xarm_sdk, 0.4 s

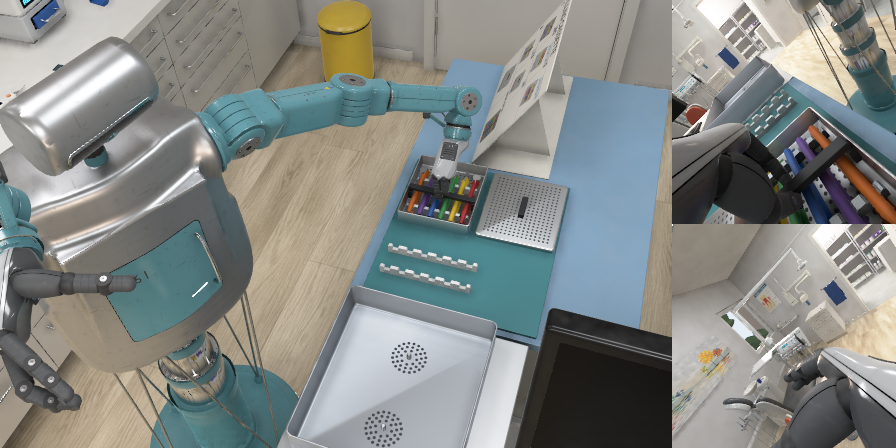R 509 -155 705, 83 55 -10, 54 -84 -11, 96, tips 15 -12 123, 21 106 124, 4 106 125. L 163 666 43, 1 -2 -100, -51 86 -2, 0, tips 15 -37 124, 16 -59 124, 7 -45 62. Base. Camera 947 -158 1233, -55 36 -75, 63 77 -9
right.set_servo_cartesian([508.5, -154.8, 705.2, -133.6, -81.4, -13.3])
right.set_gripper_position(850)
right.move_thumb(15.0, -12.0, 123.1)
right.move_index(21.2, 105.6, 124.3)
right.move_middle(4.0, 106.3, 125.3)
left.set_servo_cartesian([162.8, 665.8, 42.6, -178.6, 0.1, -149.1])
left.set_gripper_position(2)
left.move_thumb(15.2, -36.9, 123.8)
left.move_index(15.8, -59.0, 124.5)
left.move_middle(6.6, -45.1, 62.4)
base.move(0.0, 0.0, 0.0)

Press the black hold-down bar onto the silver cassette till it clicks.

right.set_servo_cartesian([509.5, -151.8, 705.6, -134.5, -81.4, -12.5])
left.set_servo_cartesian([161.2, 665.1, 50.4, -178.7, -0.1, -148.9])
left.set_gripper_position(0)
left.move_thumb(18.3, -63.4, 111.6)
left.move_index(20.6, -34.0, 112.3)
left.move_middle(6.6, -45.1, 62.3)
base.move(0.2, -0.1, 0.0)
